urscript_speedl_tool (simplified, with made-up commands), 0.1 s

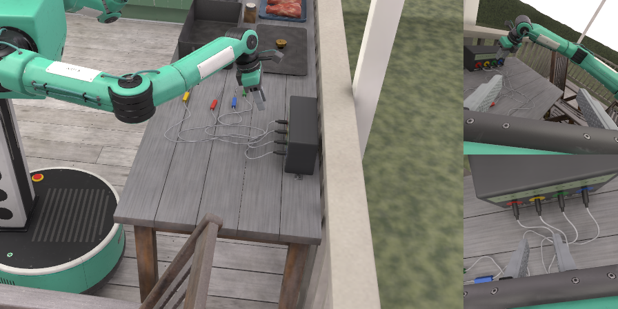R 134 910 1351, 35 94 -3, -10 0 -99, 35. L -201 726 1698, 40 8 -91, -88 -25 -41, 110. Base. Camera 1054, 3 64 77, 100 -5 0

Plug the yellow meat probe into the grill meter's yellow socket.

right: speedl(in_tool([-0.087, -0.002, -0.154, 0.00, 0.00, 0.00]), a=5)
right: rq_move(173)
left: speedl(in_tool([0.000, 0.000, 0.000, 0.00, 0.00, 0.00]), a=5)
left: rq_move(0)
set_base([0.000, 0.000, 0.00])
